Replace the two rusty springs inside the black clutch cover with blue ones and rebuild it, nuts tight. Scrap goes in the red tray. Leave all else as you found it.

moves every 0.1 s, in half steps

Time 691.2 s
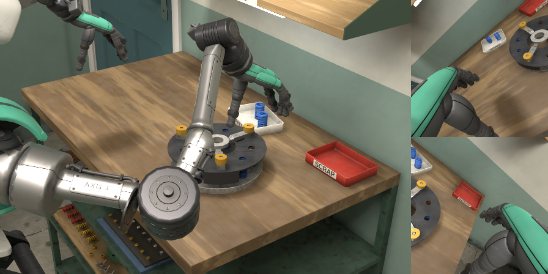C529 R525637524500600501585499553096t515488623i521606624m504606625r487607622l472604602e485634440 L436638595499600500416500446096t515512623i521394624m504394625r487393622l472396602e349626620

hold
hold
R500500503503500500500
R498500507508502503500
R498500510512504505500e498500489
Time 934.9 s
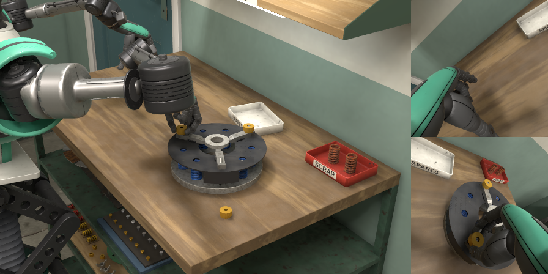C529 R485675582499600501598501481019t514529624i524564626m506563625r490543556l478541551e482612502 L452663659500600500416500445072t516513623i515394624m506457574r490460566l478461559e358637685

R498500501497620497500e507454621
R498500501497618497500e490430613 Le500498500
R500498500497618497500e479430595
R501498502496602498500e479450574
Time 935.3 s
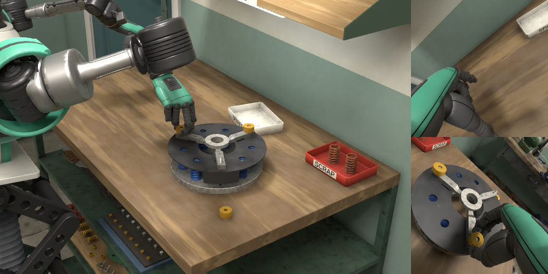C529 R485675582500600501553501415019t516529624i524564626m506562625r490543556l478541551e482601523 L452663659500600500416500445072t516513623i515394624m506457574r490460566l478461559e358637685

R501496502497562500500
hold
R502498499
hold
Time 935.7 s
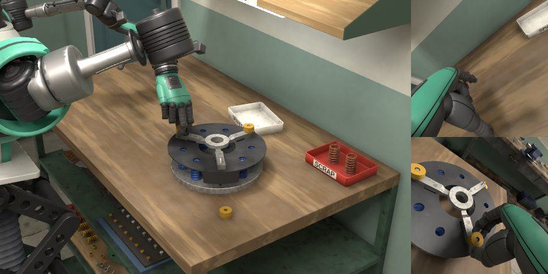C529 R485675582500600500538500407019t516529624i524564626m506562625r490543556l478541551e480598528 L452663659500600500416500445072t516513623i515394624m506457574r490460566l478461559e358637685

Rt503514496i498491497m500496498
R503496500500496500500t501506499i499496499m500498500
R503496500500492500500t500499500i500501500m500501500
R500494500500486500500t500499500m500501500e494486500
R500494500500478500500t500499500i500502500m500502500
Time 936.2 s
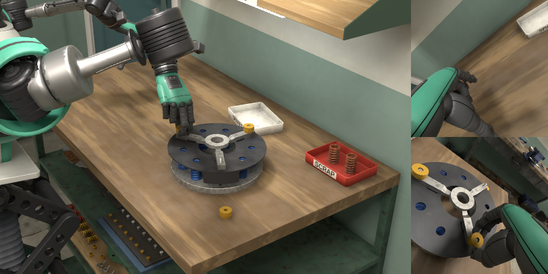C529 R485675582500600500542500409022t515527625i524565626m506564625r490543556l478541551e480597528 L452663659500600500416500445072t516513623i515394624m506457574r490460566l478461559e358637685

R500496500500446500500t500499500i500502500m500502500
R500498500501410502500t500496500i500505500m500505500
R499500498501386502500t500494500i500506500m500508500r500500503l501498502e496486432
R499500498501382502500t500496500r500498506l500498505
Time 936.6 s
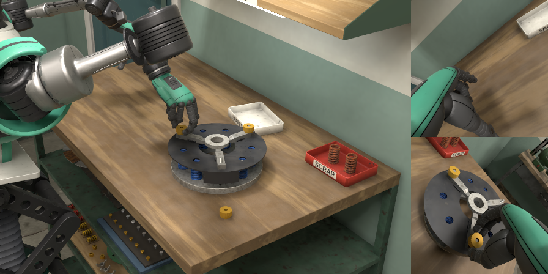C529 R485675582500600500583500444031t515523625i524570626m506569625r490543557l478541551e479594520 L452663659500600500416500445072t516513623i515394624m506457574r490460566l478461559e358637685

R497500500501382502500m500503500r501496505l500499504
R497502500501380502500r500498505l500499503e494548375
R497502500501380502500r500501503l500501503e487574360
R499502498501380502500r500501503e474592358
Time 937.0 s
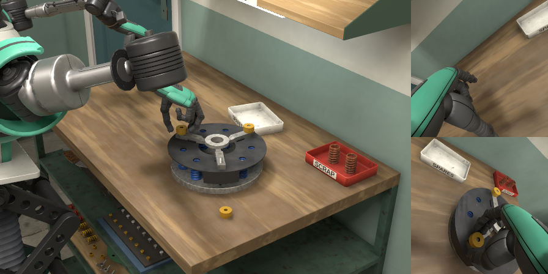C529 R485675582500600500597501523035t515522625i524572626m506572625r490541563l478539556e478601496 L452663659500600500416500445072t516513623i515394624m506457574r490460566l478461559e358637685

R500500500501386502500r500500502l500500503
R502500499503392503500
R500500500503398503500r500499501
R500500500503404503500l501500501
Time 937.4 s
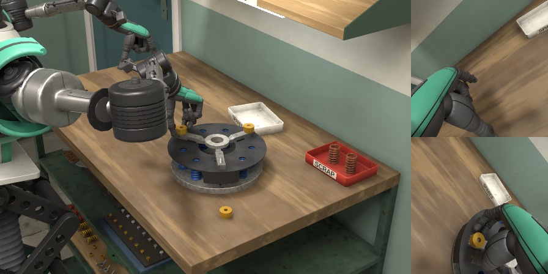C529 R485675582500600499554501584035t515522625i524572626m506572625r490540565l478539559e471613477 L452663659500600500416500445072t516513623i515394624m506457574r490460566l478461559e358637685

R500500500503410503500
R503500500503410503500
R503500500503410503500e516512518 Le500498500
R501498502501406502500e523518533
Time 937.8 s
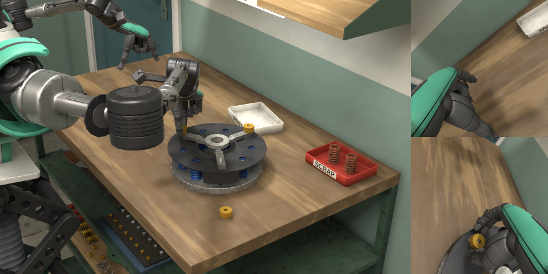C529 R485674582500600499495501600035t515522625i524572626m506572625r490540566l479539560e471616477 L452663659500600500416500445072t516513623i515394624m506457574r490460566l478461559e358637685

R500500500501394502500
R500500500501384502500
R500498500501380504500
R500498500500380503500
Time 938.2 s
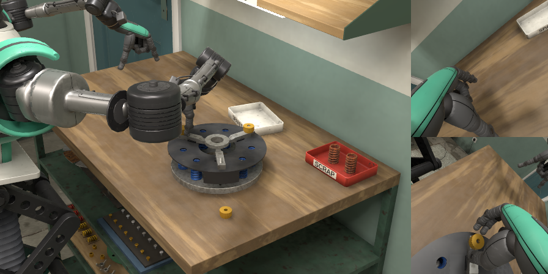C529 R485675582500600500428500569035t515522625i524572626m506572625r490540566l479539560e478618490 L452663659500600500416500445072t516513623i515394624m506457574r490460566l478461559e358637685

R500498500501380502500e534498603
R500498500501378502500
R500498500500378500500e518484606
R500500500499380498500
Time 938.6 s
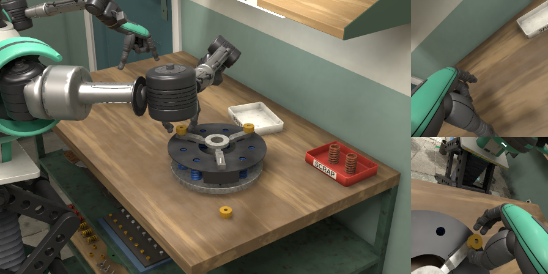C529 R485674582499600501400499493035t515522625i524572626m506572625r490540566l479539560e484618510 L452663659500600500416500445072t516513623i515394624m506457574r490460566l478461559e358637685

R503500500499380498500e504484590
R503502500497380500500e498478576
R503502497499380498500e493462565
R503502497499394498500e488450545
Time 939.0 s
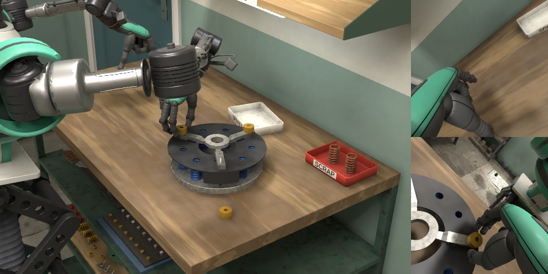C529 R485675582499600501438500422035t515522625i524572626m506572625r490540566l479539560e485613525 L452663659500600500416500445072t516513623i515394624m506457574r490460566l478461559e358637685

R502498499499436498500
R500500497499476498500
R502500499
hold
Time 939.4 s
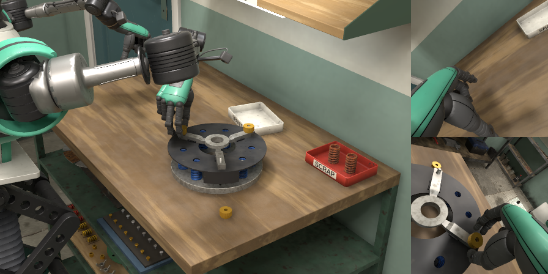C529 R485675582500600500463500407035t515522625i524572626m506572625r490540566l479539560e484609528 L452663659500600500416500445072t516513623i515394624m506457574r490460566l478461559e358637685

Rt500502500i500497500m500499500
Rt500506500i500493500m500495500
hold
Rt500506500i500493500m500495500
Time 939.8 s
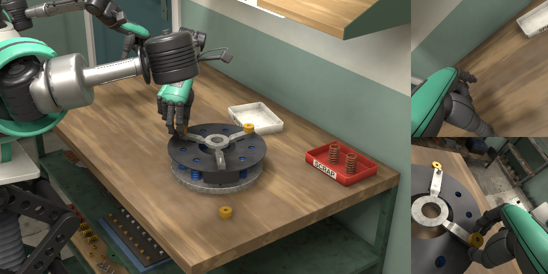C529 R485675582500600500463500407026t515526625i524567626m506568625r490540566l479539560e484609528 L452663659500600500416500445072t516513623i515394624m506457574r490460566l478461559e358637685

R502500499500502500500t500505500i500493500m500495500
Rt500500499i500495499m500495500
R502500499500504500500i499498499m500495500
R500500500500504500500t500505499i499495499m500499500
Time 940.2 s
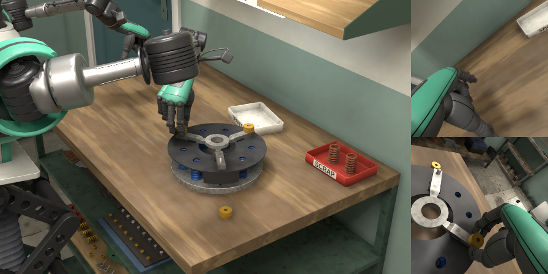C529 R485675582500600500461500408022t515526624i524564626m506563626r490540566l479539560e484609528 L452663659500600500416500445072t516513623i515394624m506457574r490460566l478461559e358637685

R500500500500506500500t501512498i499493499m500498499r500500499l500500499
R500498500500512500500t502516497i499491498m500497498r500500497l500500497
R500500500500524500500t502514497m500496498l501500497
R500500500500554500500r500500497e502504487
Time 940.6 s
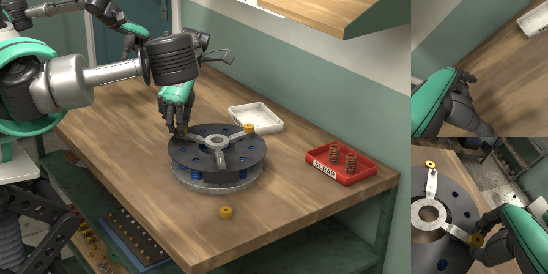C529 R485675582500600500453500412019t514529625i524563626m506563625r490540563l479539557e484609527 L452663659500600500416500445072t516513623i515394624m506457574r490460566l478461559e358637685

R499500498500588497500i498491497r500500497l501501498
R499500498500610497500l500500498e503504449
R499500498500616500500m500495498r500500497l500500498
R499500498500618500500t504515496i498490497r500500497l500500498e498508419
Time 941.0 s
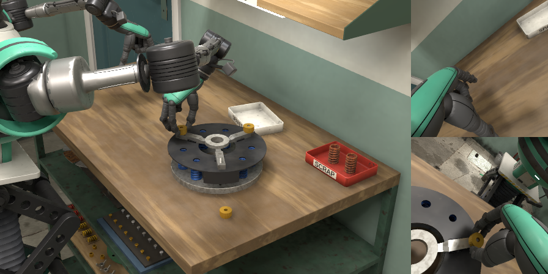C529 R485675582500600500408500461019t513529625i524563626m506563625r490540560l479540555e484611518 L452663659500600500416500445072t516513623i515394624m506457574r490460566l478461559e358637685

R499502498500620500500t504517496m500494498l500501498
R497502500500620497500t504518495i498489497r500501498l500501498e485502401
R497502500500618497500l500501498
R497502500500618497500r500501498e469500394
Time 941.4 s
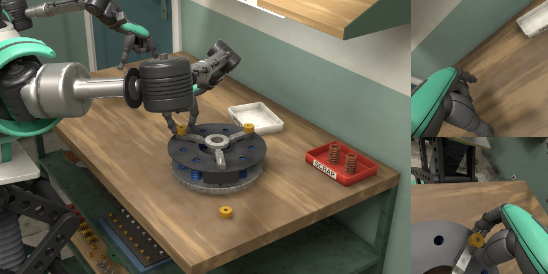C529 R486675582501600499409501542019t514528625i524562626m506563625r490541558l479541552e481612499 L452663659500600500416500445072t516513623i515394624m506457574r490460566l478461559e358637685

R499502498502618499500t505518495r499501499l500501499
R497502500502614499500e455502409
R496504498500610497500
R496504498499602498500r500502499
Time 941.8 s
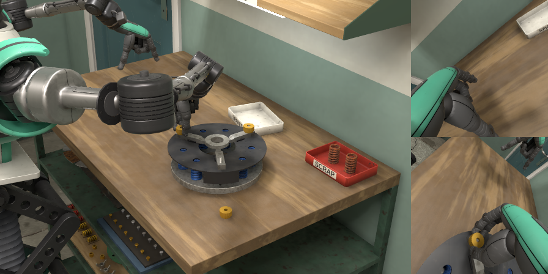C529 R486675582500600499466501594019t514529625i524562626m506563625r490541557l478542551e473612482 L452663659500600500416500445072t516513623i515394624m506457574r490460566l478461559e358637685

R496504498499594498500
R496504498499590498500e485518473
R494504500497588497500e495524486
R497504500497590497500e504524502 Le500504500
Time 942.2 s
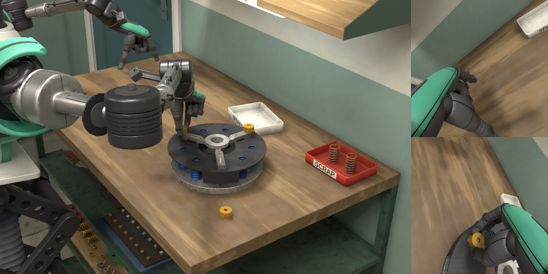C529 R486675582499600500529501596019t513529625i524562626m506563625r490543556l478542551e469615475 L452663659500600500416500445072t516513623i515394624m506457574r490460566l478461559e358637685

R497502500499594496500e518518521 Le502504499
R497502500499602496500t507518494i498489496
R497502500497610497500
R497502500497614497500
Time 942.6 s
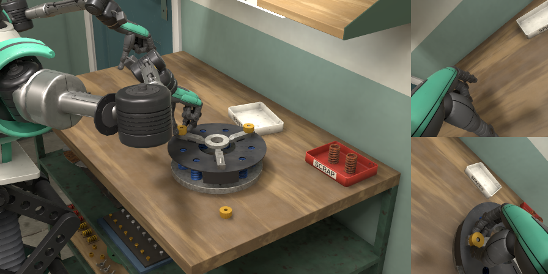C529 R486675582499600501584501555019t514529624i525563626m506563625r490543556l478542551e475616483 L452663659500600500416500445072t516513623i515394624m506457574r490460566l478461559e358637685

R498500501496618495500e551474623
R498500501496618495500e541468632
R498500501496618495500e528472629
R500498500495618497500e511458626
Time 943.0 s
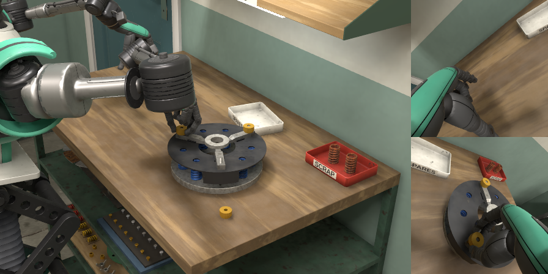C529 R485675582499600501597501477019t515529624i525563626m506563625r490543556l478542551e483611506 L452663659500600500416500445072t516513623i515394624m506457574r490460566l478461559e359637685

R500498500496620498500e495438616 Le500498500
R500498500496620498500e483432600
R501498502497612497500e479444579
R503496500497574497500e484466551
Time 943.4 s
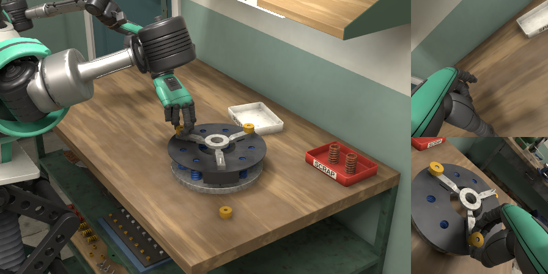C529 R485676582500600500550501414019t516529624i525563626m506563625r490543556l478542551e481599526 L452663659500600500416500445072t516513623i515394624m506457574r490460566l478461559e358637685

Rt503517495
hold
hold
hold
R502496499500496500500t503512497i498492498m500496498
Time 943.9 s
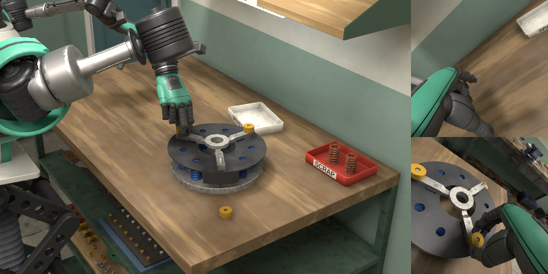C529 R485676582500600500538500407019t515529624i525563626m506563625r490543556l478542551e480598528 L452663659500600500416500445072t516513623i515394624m506457574r490460566l478461559e358637685

R502494499500490500500t501504499i499498499m500499499
R502494499500482500500t500499500i500501500m500501500
R500492500500472500500t500499500i500501500m500502500
R500494500500440500500t500499500i500502500m500502500e495480476
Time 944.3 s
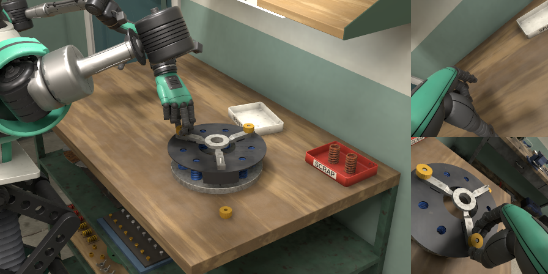C529 R485675582500600500548500412023t515526625i524564626m506564625r490543556l478542551e480597527 L452663659500600500416500445072t516513623i515394624m506457574r490460566l478461559e358637685

R500498500498404501500t500498500i500503500m500503500
R500500500500384503500t500494500i500508500m500506500r500499502l500499501
R499500498501382502500t500494499i500507499m500507500r500497503l501498503e495496409
R499502498501382502500t500496499m500505500r500498506l501497504e496520386
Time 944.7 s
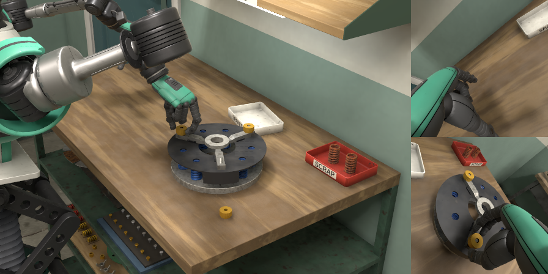C529 R486675582500600500594500466034t515522624i524571626m506570625r490542558l478541552e479594514 L452663659500600500416500445072t516513623i515394624m506457574r490460566l478461559e358637685

R497502500501380502500t500499500m500502500r500499504l501499505e493552368
R497502500500380503500t500501500i499500500r500500503e486578359
R497500500501382502500r500500502l500500503e471584361
R499500498503386503500t500501500r500500502
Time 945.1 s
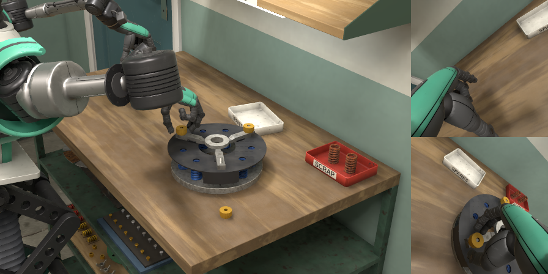C529 R485675582500600499589501546036t515521624i524572625m506572625r490540562l479539557e476607488 L452663659500600500416500445072t516513623i515394624m506457574r490460566l478461559e358637685

R499502498503392503500r500500502l500500502
R500502500503400503500r500500502
R500502500503406503500r500500502
R503500500503410503500
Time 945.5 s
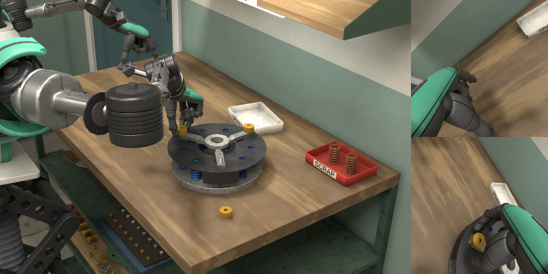C529 R485675582500600499537501593035t515522624i523572625m506572625r490540565l478539559e470614476 L452663659500600500416500445072t516513623i515394624m506457574r490460566l478461559e358637685

R503498500503410503500
R503498500503410503500
R500498500503402503500e527510537 Le500500500
R500500500501392502500
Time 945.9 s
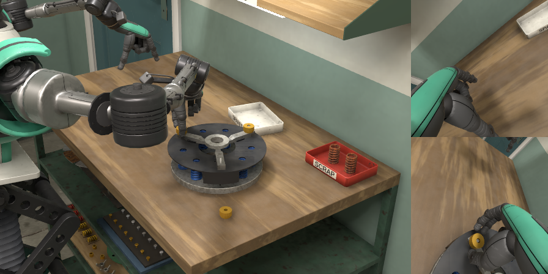C529 R485674582500600499476501597035t515522624i523572625m506572625r490540566l478539559e472616479 L452663659500600500416500445072t516513623i515394624m506457574r490460566l478461559e358637685

R500500500501384502500
R501498502501380502500
R501498502500378503500e541498605
R500498500500378503500
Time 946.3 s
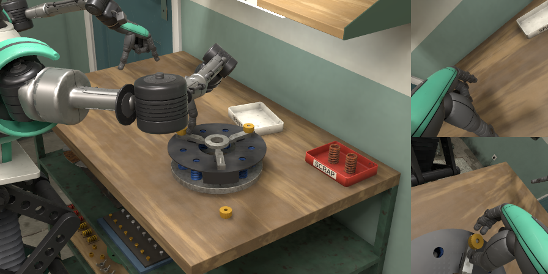C529 R485675582500600500413500549035t515522624i523572625m506572625r490540566l478539559e481617496 L452663659500600500416500445072t516513623i515394624m506457574r490460566l478461559e358637685

R500498500500380503500e524492607
R500500500500380500500e516488603
R502500499500380500500e508480597
R502502499499380498500
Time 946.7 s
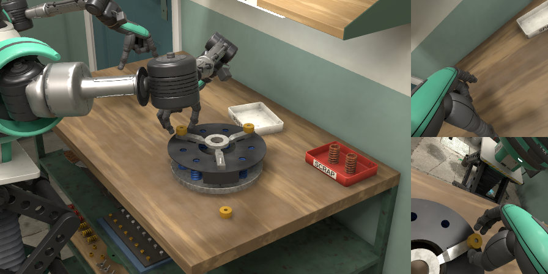C529 R485675582499600501405500468035t515522624i523572625m506572625r490540566l478539559e485615516 L452663659500600500416500445072t516513623i515394624m506457574r490460566l478461559e358637685

R503502500499380498500e497486566
R502502499499380498500e492468558
R502500499499400498500
R503500497499444498500
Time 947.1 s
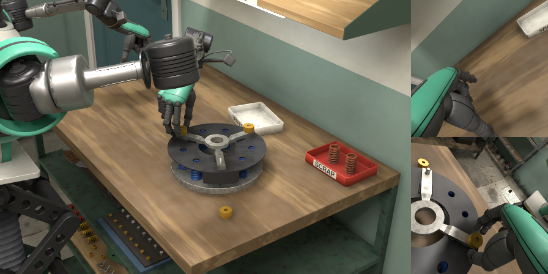C529 R485675582499600500456500410035t515522624i523572625m506572625r490540566l478539559e484610527 L452663659500600500416500445072t516513623i515394624m506457574r490460566l478461559e358637685

hold
hold
R500500500
Rt500501500i500498500m500498500
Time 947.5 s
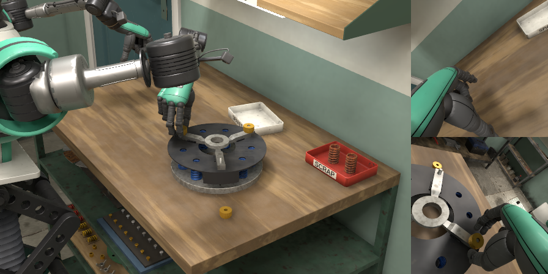C529 R485675582500600500463500407035t515522624i523572625m506572625r490540566l478539559e484610527 L452663659500600500416500445072t516513623i515394624m506457574r490460566l478461559e358637685

Rt500504500i500495500m500495500
hold
Rt500504500i500495500m500495500
R500500500500502500500t500503500i500495500m500495500
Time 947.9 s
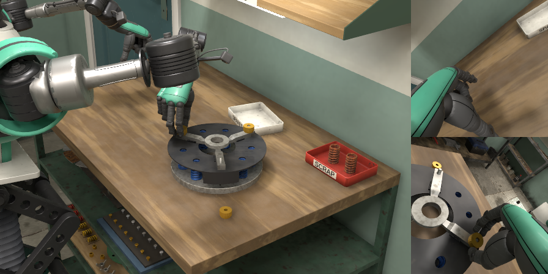C529 R485675582500600500463500407026t515525624i523567625m506567625r490540566l478539559e484610527 L452663659500600500416500445072t516513623i515394624m506457574r490460566l478461559e358637685

Rt500503500i500495500m500495500
R500500500500504500500t500504500i500495500m500495500e498492501
R500498500500506500500t499500500i500499500m500499500e498492501
R500498500500508500500t500506499i500497499m500498499
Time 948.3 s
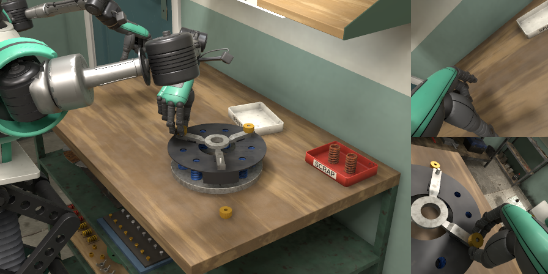C529 R485675582500600500460500408022t515527624i524564626m506563626r490540566l478539559e484609528 L452663659500600500416500445072t516513623i515394624m506457574r490460566l478461559e358637685

R500500500500514500500t501512497i499494498m500495498r500500497l501500497
R500500500500526500500t502516496i499492498m499493497
R500500500499560498500i499492498r500500497
R499500498500594497500t503515496i499491497m499492497r500500497l501500498e504508462
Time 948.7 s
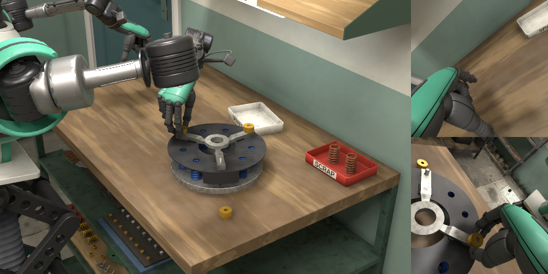C529 R485675582500600500442500419019t514529624i524563626m506563625r490540563l479539557e484611526 L452663659500600500416500445072t516513623i515394624m506457574r490460566l478461559e358637685

R500500497500614497500t503515496i498490497m500492497l500500498
R500500497502618499500r500500497l500500498e502508429
R499502498500618500500r500500497l500500498
R499502498500618500500e491502407
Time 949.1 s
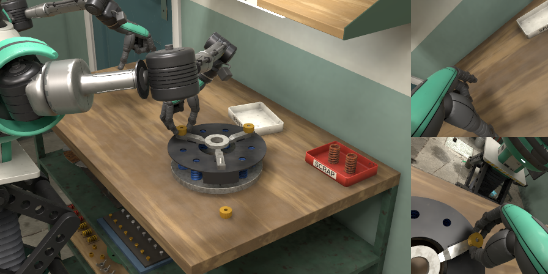C529 R485675582500600500401500485019t514528624i524562625m506561625r490540559l479539554e484612513 L452663659500600500416500445072t516513623i515394624m506457574r490460566l478461559e358637685

R499502498500620500500m500494498r500501498l500501498
R499502498500620497500
R497502497500620497500e466504391
R497502497500618497500i499492498r499501499l500501499
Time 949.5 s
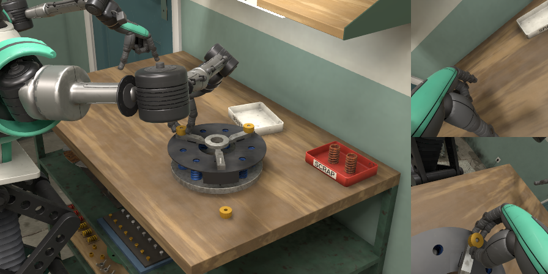C529 R486675582501600499422501563019t513528624i524562625m506562625r490541558l479540552e479613493 L452663659500600500416500445072t516513623i515394624m506457574r490460566l478461559e358637685

R496502498502614499500t505517496
R497504497500608497500e460502426 Le500500500
R496504498499602498500r500501499l500501499
R496504498499594498500
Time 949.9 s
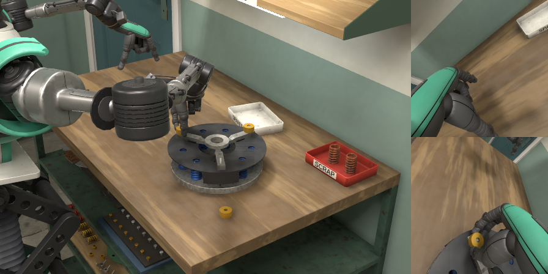C529 R486675582500600499486501599019t512528624i524562626m506562625r490542557l478542552e472613479 L452663659500600500416500445072t516513623i515394624m506457574r490460566l478461559e358637685

R494504500499590498500t507516495i498492497m500492497r500501499e483522472 Le500502500
R494504500500590497500e494530487 Le500502500
R496504498500594497500t510517495
R499502498499600496500
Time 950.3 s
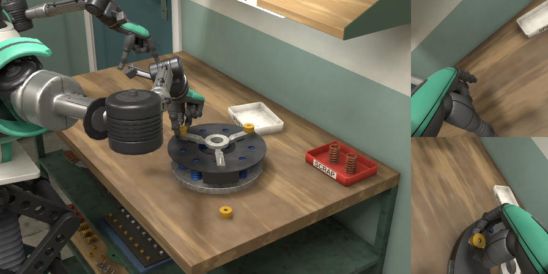C529 R485675582499600500547500588018t516529624i524560625m507565626r490543556l478542551e470617476 L452663659500600500416500445072t516513623i515394624m506457574r490460566l478461559e358637685

R503502497497606497500t504515496m499488496
R503500497497612497500
R505502493496618495500t498510497i499496499m498488496
R506500492496622495500t497510497m499486494e545474628
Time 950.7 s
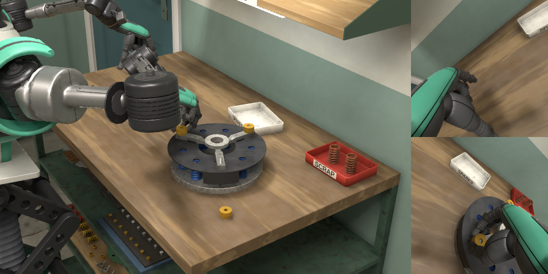C529 R485675584499600501594501533015t520533624i524558624m507567627r490543556l478542551e478613491 L452663659500600500416500445072t516513623i515394624m506457574r490460566l478461559e358637685

R504500489496622495500i499498500m499487495e535482629
R502500487495622497500i499497499m499484493e521478625
R499500487496620498500e506458614
R498498491496620498500t497513496i499495498m498485494e487430607
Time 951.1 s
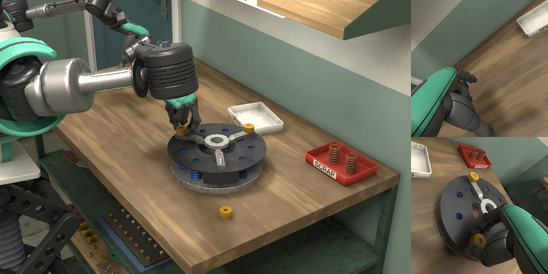C529 R486676583499600501588501452016t519531624i524559625m507565626r490543556l478542551e484608514 L452664659500600500416500445072t516513623i515394624m506457574r490460566l478461559e359637685

R495496491496620498500e480432592
R495496494496604498500m500489496e483460568
R497496497497560500500e491482535
Rt502517495i498493498m500491496
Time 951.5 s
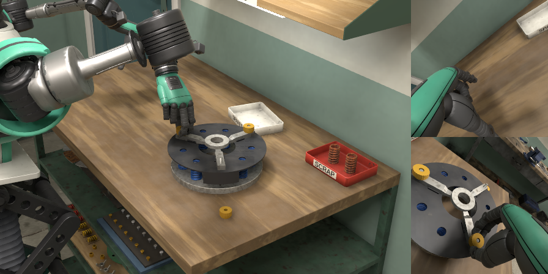C529 R486676582500600500539500408018t513528624i525561625m506563625r490543556l478542551e481598528 L452663659500600500416500445072t516513623i515394624m506457574r490460566l478461559e359637685

R497498497500502500500
Rt505517495m499490496
hold
Rt505514496m500492497
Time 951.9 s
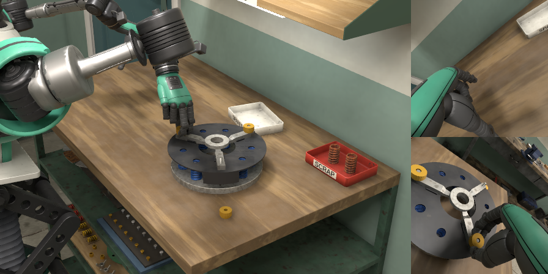C529 R486676582500600500538500407018t513528624i525562625m506563625r490543556l478542551e481598528 L452663659500600500416500445072t516513623i515394624m506457574r490460566l478461559e358637685

R499496498500496500500t502506499i499497499m500496499
R499496498500492500500t500499500i500501500m500501500
R497494500500486500500
R497494500500478500500t500499500i500502500m500502500
